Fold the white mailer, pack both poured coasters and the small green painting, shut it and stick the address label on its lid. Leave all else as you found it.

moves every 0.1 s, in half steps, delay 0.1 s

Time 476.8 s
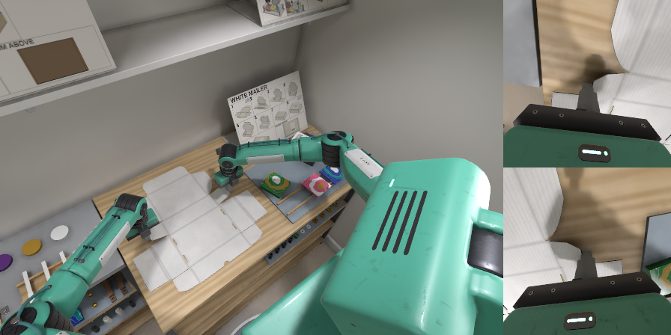C550 R488738414500600500578500562000e576653402 L417737359500600500578500562000e404656271

R461478464488498514500e489500498 L544476531513500483500
R459494462486500515500e487510494 L544494533513500483500
R462498468486500515500e488516492 L540498532512500486500
R466506465491500510500e480514489 L539504528509500490500
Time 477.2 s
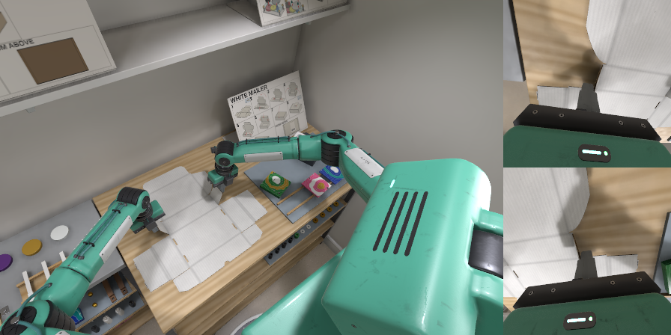C550 R479733407490599492578513562000e575654402 L426732366511599509577486562000e405657272

R466512467 L539510528
R468522469 L537522526
R474530476 L530530521
R481534483 L521534515
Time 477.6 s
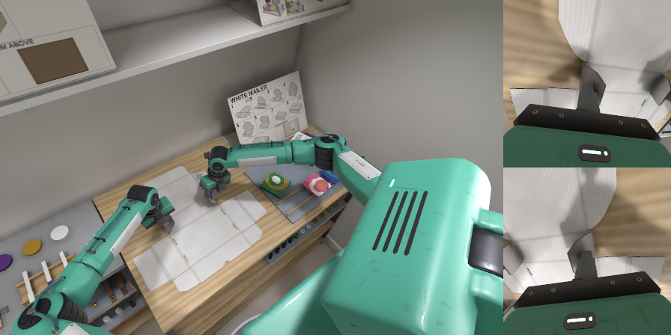C550 R471736400487599489577517561000e568657399 L434735372514598511577482561000e410661278

R488530490 L514532510
R497518494 L509518503
R502498500 L502498498
R515472507 L490472488e486482492
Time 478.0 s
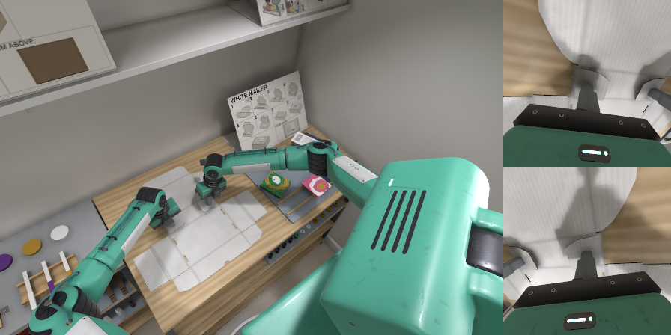C550 R469742399487599489577517561000e566660397 L437741374514598511577482561000e412663279

R528454520 L474454476
R542458531 L460458466
R552474530 L460474454
R572486506502500498500e560482518 L478486431497500505500
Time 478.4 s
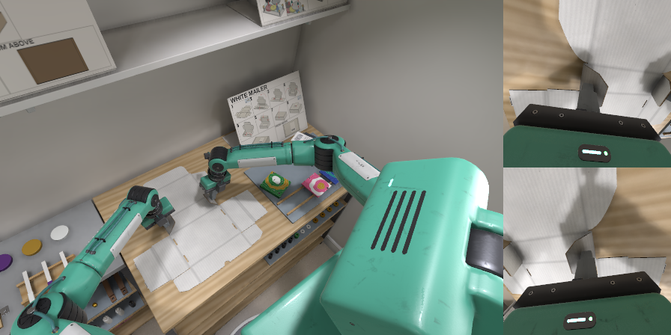C550 R476734404487599490577517561000e575656401 L430733369514598511577482561000e406658272

R589494477505500495500 L504494408495500507500
R596498459505500493500 L523498399495500507500
R595504451505498491500 L529502398493500507500e481492438
R593506450505500491500 L531506399493500507500e484490442
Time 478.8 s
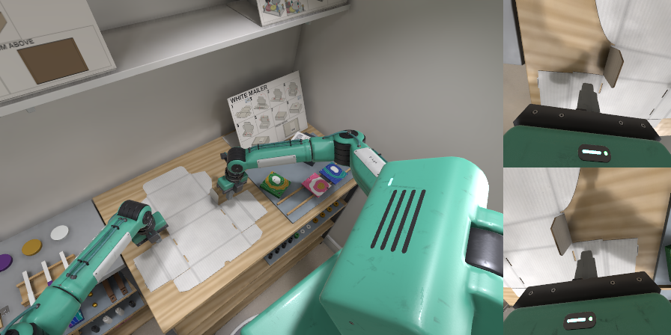C550 R492733400489599492578513562000e588653404 L430732352510599509578487562000e401657259

R593506450505500493500 L530506402493500505500
R593506450505500493500 L530506402493500505500
R590510448505500491500 L532510401493500507500
R576532448505500491500e535508492 L536530415493500507500
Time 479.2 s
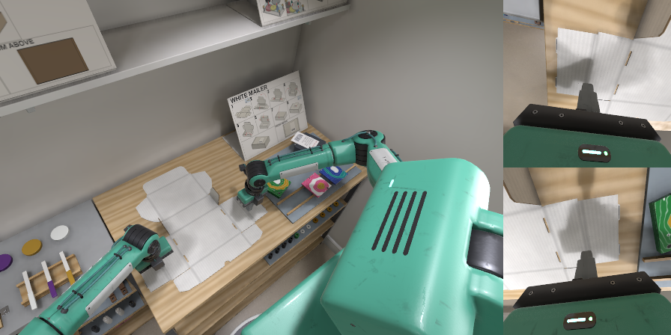C550 R515734387496600497578505562000e607652403 L437734327504600504578495562000e398655242

R559550451505500493500e517518491 L535550433495500505500
R533546468503500495500 L525546459496500503500
R511528484 L516526485
R496512487 L517512503
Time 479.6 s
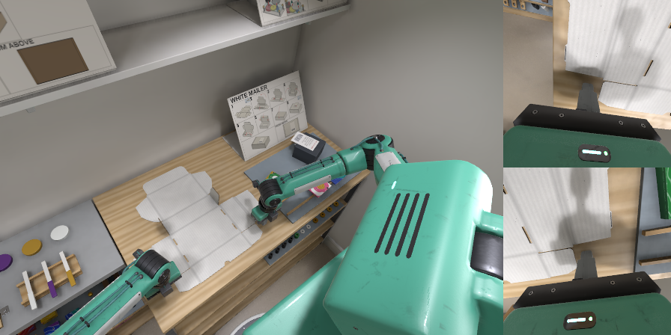C550 R525743379500600500578500562000e610656401 L443742315501600501578499562000e399659239

R484510480 L520506513
R479510475 L523504516
R478510477 L521504515
R483510483
